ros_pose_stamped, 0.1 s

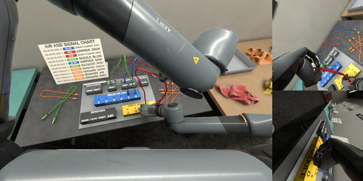R 378 -64 85, 51 0 -86, -3 100 -1, 6, tips 16 37 123, 25 58 124, 6 61 125, -13 53 121. L 402 -91 385, -4 34 -94, -99 -12 0, 0, tips 17 -36 108, 24 -52 109, 6 -45 64, -14 -43 56. Base. Head 0 57. Camera 120 0 715, 54 0 -84, 0 -100 0
right_pose: {position: {x: 0.3781, y: -0.0642, z: 0.0847}, orientation: {x: -0.018, y: 0.964, z: -0.002, w: 0.267}}
right_gripper: {position: 0.0060}
right_thumb: {thumb_x: 0.0162, thumb_y: 0.0374, thumb_z: 0.1230}
right_index: {index_x: 0.0245, index_y: 0.0584, index_z: 0.1242}
right_middle: {middle_x: 0.0056, middle_y: 0.0614, middle_z: 0.1253}
right_ring: {ring_x: -0.0131, ring_y: 0.0534, ring_z: 0.1210}
left_pose: {position: {x: 0.4020, y: -0.0915, z: 0.3852}, orientation: {x: -0.738, y: 0.653, z: 0.127, w: 0.115}}
left_gripper: {position: 0.0000}
left_thumb: {thumb_x: 0.0171, thumb_y: -0.0361, thumb_z: 0.1081}
left_index: {index_x: 0.0243, index_y: -0.0518, index_z: 0.1095}
left_middle: {middle_x: 0.0056, middle_y: -0.0449, middle_z: 0.0636}
left_ring: {ring_x: -0.0135, ring_y: -0.0425, ring_z: 0.0562}
base: {forward: 0.0000, left: 0.0000, turn_left: 0.000}
head: {pan: -0.001, tilt: 0.999}

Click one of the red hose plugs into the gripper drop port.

right_pose: {position: {x: 0.3782, y: -0.0653, z: 0.0936}, orientation: {x: -0.018, y: 0.964, z: -0.003, w: 0.267}}
right_gripper: {position: 0.0000}
right_thumb: {thumb_x: 0.0200, thumb_y: 0.0626, thumb_z: 0.1120}
right_index: {index_x: 0.0235, index_y: 0.0444, index_z: 0.1187}
right_middle: {middle_x: 0.0056, middle_y: 0.0499, middle_z: 0.1205}
right_ring: {ring_x: -0.0136, ring_y: 0.0533, ring_z: 0.1210}
left_pose: {position: {x: 0.4052, y: -0.0956, z: 0.3921}, orientation: {x: -0.738, y: 0.653, z: 0.127, w: 0.115}}
left_thumb: {thumb_x: 0.0186, thumb_y: -0.0434, thumb_z: 0.1049}
left_index: {index_x: 0.0234, index_y: -0.0446, index_z: 0.1049}
left_middle: {middle_x: 0.0056, middle_y: -0.0450, middle_z: 0.0636}
left_ring: {ring_x: -0.0134, ring_y: -0.0426, ring_z: 0.0561}
